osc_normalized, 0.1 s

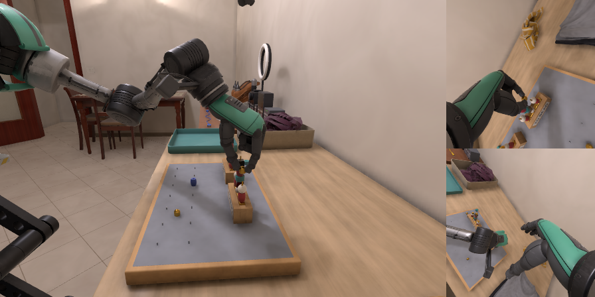R 552 4 426, 0 0 -100, 86 52 0, 96, tips 15 -12 123, 21 106 124, 4 106 125, -13 107 122, -28 104 102. L 612 54 146, 6 16 -99, -94 34 0, 2, tips 15 -34 124, 17 -57 125, 7 -45 63, -10 -42 56, -22 -42 51. Camera 576 -359 319, -1 95 -32, 100 1 1

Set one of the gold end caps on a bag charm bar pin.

[0.000, 0.000, 0.000, 0.000, 0.000, 0.000, -1.00, 0.000, 0.000, 0.000, 0.000, 0.000, 0.000, 0.000, 0.000, 0.000, 0.000, 0.000, 0.000, 0.000, 0.000, 0.000, 0.000, 0.000, 0.000, 0.000, 0.000, 0.000, 1.00, 0.000, 0.000, 0.000, 0.000, 0.000, 0.000, 0.000, 0.000, 0.000, 0.000, 0.000, 0.000, 0.000, 0.000, 0.000]
